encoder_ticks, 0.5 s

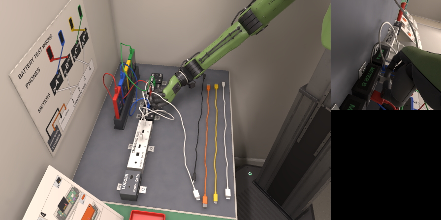R joints -20 35 65 28 -41, 396 -468 48, 74 -56 -38, 60 80 1, 1, tips 15 35 106, 20 57 109, 6 46 62, -10 44 55. Torso joints 879. Base. Camera 778 227 824, -38 -57 -73, -83 55 0
1821,2446,2793,2367,1577,1,15,35,106,20,57,109,6,46,62,-10,44,55,879,0,0,2048

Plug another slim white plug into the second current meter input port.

1828,2442,2778,2373,1572,0,19,51,97,21,41,98,6,46,62,-10,44,55,879,0,0,2048
